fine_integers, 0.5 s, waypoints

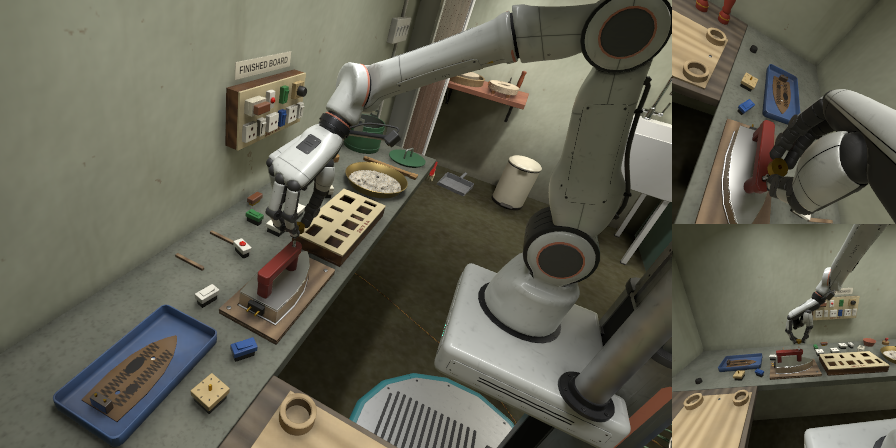R 533 126 177, 0 0 -100, 34 94 0, 18, tips 21 47 176, 34 87 178, 9 86 177, -14 61 80, -31 60 72. Camera 256 733 642, 26 -79 -56, -89 -41 17
53277,12588,17692,5357,30935,-72,1790,2134,4705,17592,3387,8684,17813,888,8566,17739,-1423,6062,7954,-3122,5967,7247

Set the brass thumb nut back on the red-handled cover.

53693,12474,16300,5359,30938,-69,408,2348,6166,17210,3210,7783,17505,887,7767,17340,-1482,6059,7940,-3067,5961,7256
